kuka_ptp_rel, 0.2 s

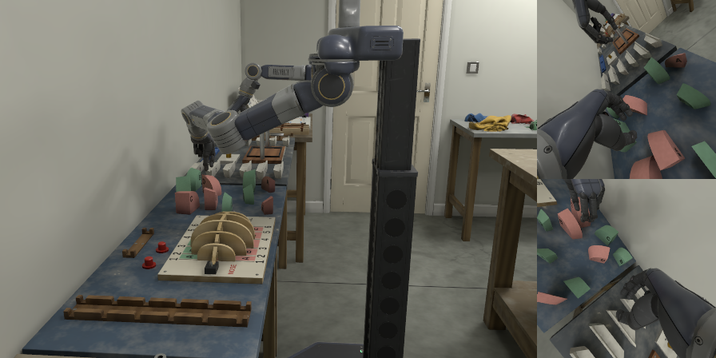R joints 90 86 -88 90 94 -71 -21, 414 -459 202, -24 -8 -97, 91 33 -26, 27, tips 15 26 125, 23 68 126, 7 68 126, -10 40 66, -21 39 60. L joints -6 66 -71 54 84 -57 -42, 500 -186 125, 4 -5 -100, 1 100 -5, 27, tips 15 -26 125, 24 -68 125, 6 -68 126, -10 -40 66, -21 -39 60. Torso joints 680. Base. Camera 138 1472 553, 8 -96 -27, -100 -9 -1

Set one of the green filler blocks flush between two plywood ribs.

R: PTP_REL {A1 -0.02, A2 0.07, A3 0.00, A4 0.18, A5 -0.05, A6 0.01, A7 0.22}
R: GRIP(26.8)
L: PTP_REL {A1 0.18, A2 -0.05, A3 0.00, A4 0.17, A5 0.01, A6 -0.02, A7 -0.03}
L: GRIP(27.1)
SET_base({forward 11.3, left -39.2, turn_left -0.01})
